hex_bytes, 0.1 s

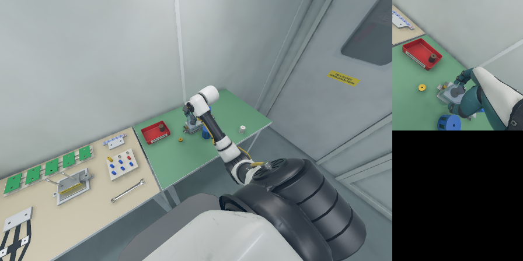R -27 518 527, 0 100 0, -61 0 79, 45, tips 15 17 124, 24 77 125, 7 77 125, -10 43 56, -22 42 51. Base. Head -34 50. Camera 701, 0 77 64, 100 0 0

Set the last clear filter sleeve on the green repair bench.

8457A292A800800800AEC800800800800800800800800800800800800800800800800800800800800
